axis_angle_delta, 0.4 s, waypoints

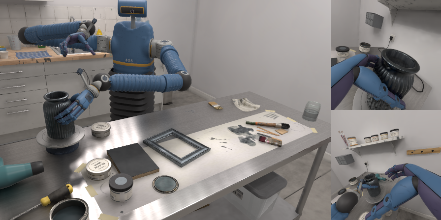R 736 -39 361, 61 57 -55, 73 -67 13, 116, tips 15 -27 139, 23 111 142, 6 111 142, -11 111 137. L 1028 8 169, 43 -75 -50, -87 -50 0, 110, tips 15 22 141, 22 -103 142, 5 -104 141, -11 -103 139. Camera 1889 616 647, -90 -16 -42, -20 98 6

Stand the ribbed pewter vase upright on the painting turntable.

right position: -0.1 0.0 0.0; rotation: -0.24 -0.93 -0.28 0.1
left position: -0.1 0.0 -0.9; rotation: 0.17 -0.97 0.17 0.1; gripper: 9.6; thumb: 0.3 -2.5 0.6; index: 0.0 2.5 0.0; middle: 0.0 1.3 -0.1; ring: 0.0 0.3 0.0
